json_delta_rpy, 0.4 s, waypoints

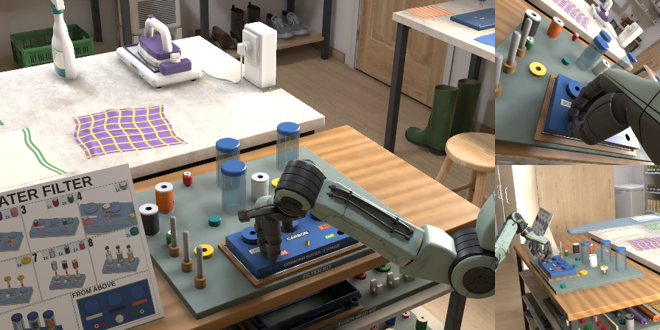R 394 423 71, 2 -3 -100, 100 -8 2, 6, tips 20 44 148, 31 68 150, 8 69 150, -13 52 68. Base. Camera -702 812 927, 83 -26 -49, -29 -96 0

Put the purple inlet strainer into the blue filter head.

{"arm": {"position": {"x": -0.1, "y": 0.1, "z": -0.5}, "grip": 0.08, "thumb": {"thumb_x": 0.1, "thumb_y": -2.9, "thumb_z": -0.1}, "index": {"index_x": 0.0, "index_y": 1.8, "index_z": -0.1}, "middle": {"middle_x": -0.1, "middle_y": 2.0, "middle_z": -0.1}, "ring": {"ring_x": 0.0, "ring_y": -0.6, "ring_z": -0.1}}, "base": {"forward": -0.1, "left": 0.0, "turn_left": 0.0}}
